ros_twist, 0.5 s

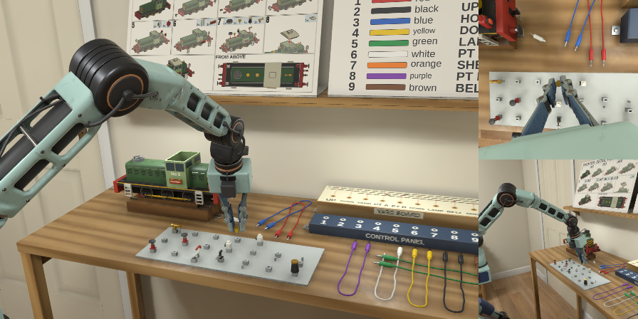R 623 -216 860, 32 9 -94, 26 -97 0, 13. Base. Camera -380 -660 1376, 88 37 -31, 38 -93 -5

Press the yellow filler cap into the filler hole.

twist: {linear: {x: 0.011, y: 0.060, z: 0.050}, angular: {x: 0.01, y: 0.01, z: 0.00}}
gripper: {position: 0.000}
cmd_vel: {linear: {x: 0.000, y: 0.000}, angular: {z: 0.000}}
